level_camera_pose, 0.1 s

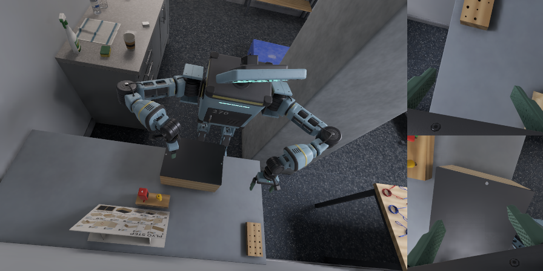R -29 946 433, 0 100 1, -35 -1 94, 90. L 504 1076 269, -2 93 -37, -100 1 7, 108. Base. Camera 2058, 13 87 48, 99 -15 0
R493736358500600501465499594090 L626769317498593463400501507108 B500500500

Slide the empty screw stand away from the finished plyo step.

done
